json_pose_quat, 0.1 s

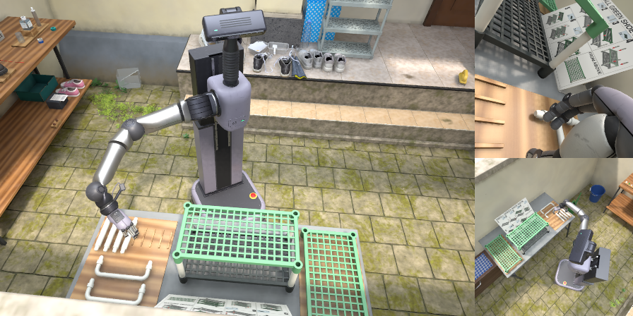R 394 -561 112, 7 9 -99, 93 37 10, 33, tips 13 17 104, 19 62 106, 6 62 105, -8 34 55. Base. Camera 1104 -473 1196, -61 29 -74, 42 91 2
{"arm": {"position": [0.394, -0.561, 0.112], "rotation": [0.004, 0.560, 0.826, 0.057], "gripper": 0.033, "thumb": [0.013, 0.017, 0.104], "index": [0.019, 0.062, 0.106], "middle": [0.006, 0.062, 0.105], "ring": [-0.008, 0.034, 0.055]}, "base": [0.000, 0.000, 0.000]}

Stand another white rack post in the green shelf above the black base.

{"arm": {"position": [0.390, -0.574, 0.102], "rotation": [0.072, 0.508, 0.858, 0.029], "middle": [0.006, 0.063, 0.106]}}
